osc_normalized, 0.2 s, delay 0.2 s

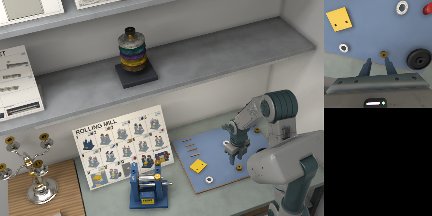R 475 -33 91, 0 0 -100, 32 -95 0, 39. Base. Camera -442 553 1417, 71 -20 -68, -33 -94 -6

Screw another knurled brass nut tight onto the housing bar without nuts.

[0.002, -0.016, -0.049, 0.002, 0.009, 0.018, 0.29, 0.000, 0.000, 0.000]
